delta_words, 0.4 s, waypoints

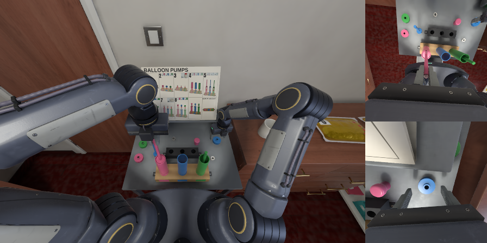R 220 692 434, 0 100 0, 98 0 18, 76. L -96 384 224, 0 100 0, 100 0 1, 11. Base. Camera 743, 0 78 63, 100 0 0

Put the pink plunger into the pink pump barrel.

R right 0 L down 77 close 11 B500500500
